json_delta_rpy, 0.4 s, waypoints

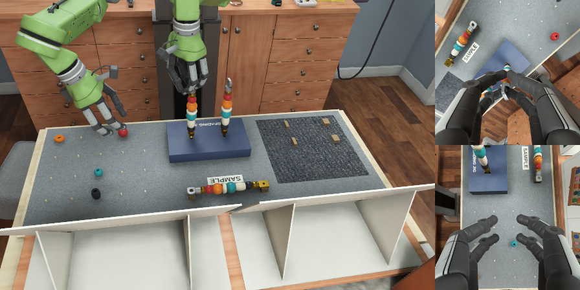R 585 -245 180, 0 43 -90, 100 0 0, 30, tips 18 -23 147, 18 23 147, -18 23 146, -18 -23 147. L 530 -63 238, 0 0 -100, -75 -67 0, 0, tips 18 5 147, 18 -8 146, -18 -13 147, -18 7 147. Base. Camera 1249 -132 757, -69 16 -71, 16 99 6

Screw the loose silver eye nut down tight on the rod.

{"right": {"position": {"x": 0.2, "y": -0.2, "z": 0.1}, "rotation": {"roll": -0.1, "pitch": -0.2, "yaw": 0.0}, "thumb": {"thumb_x": 0.0, "thumb_y": 0.4, "thumb_z": 0.3}, "index": {"index_x": 0.0, "index_y": 0.1, "index_z": -0.1}, "middle": {"middle_x": 0.0, "middle_y": -0.1, "middle_z": 0.1}, "ring": {"ring_x": 0.0, "ring_y": -0.7, "ring_z": -0.1}}, "left": {"position": {"x": -15.5, "y": -4.4, "z": 0.1}, "rotation": {"roll": 0.1, "pitch": 0.0, "yaw": -54.0}, "thumb": {"thumb_x": 0.0, "thumb_y": -3.2, "thumb_z": -1.3}, "index": {"index_x": 0.0, "index_y": 5.4, "index_z": -2.2}, "middle": {"middle_x": 0.0, "middle_y": 6.0, "middle_z": -1.9}, "ring": {"ring_x": 0.0, "ring_y": -6.9, "ring_z": -2.7}}, "base": {"forward": 0.6, "left": -0.5, "turn_left": 0.0}}
